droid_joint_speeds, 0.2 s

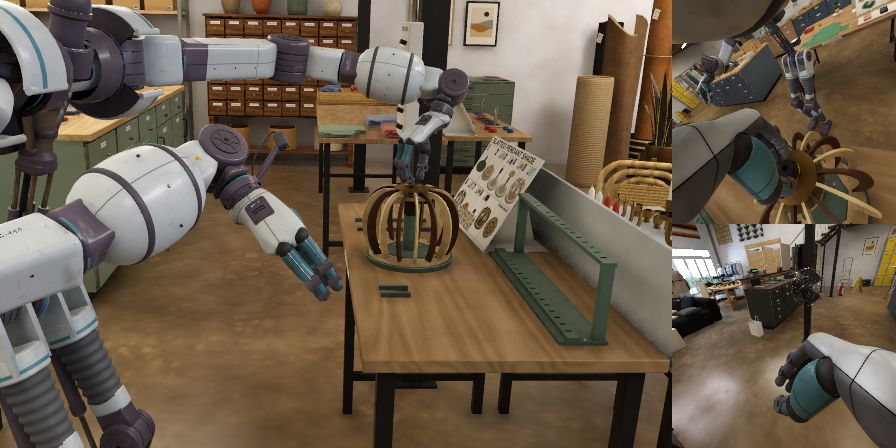R joints 61 56 -58 137 18 -104 136, 607 -225 1063, 53 26 -81, 44 -90 0, 15, tips 21 40 154, 33 75 155, 9 75 155. L joints 106 61 -102 57 126 -104 -126, 651 599 1053, 0 1 -100, 53 85 1, 31, tips 21 -32 153, 33 -83 155, 9 -83 154. Torso joints 531. Base. Camera 827 -1150 1437, -20 94 -29, 98 22 2

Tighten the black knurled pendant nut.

[0.00, 0.01, 0.00, 0.00, 0.00, 0.00, 0.00, 0.88, 0.000, 0.000, 0.000, 0.000, 0.000, 0.000, 0.000, 0.000, 0.000, 0.04, 0.53, 0.01, 0.57, 0.38, 1.21, 1.71, 0.74, 0.000, 0.000, 0.000, 0.000, 0.000, 0.000, 0.000, 0.000, 0.000, -0.001, 0.000, 0.000, 0.00]
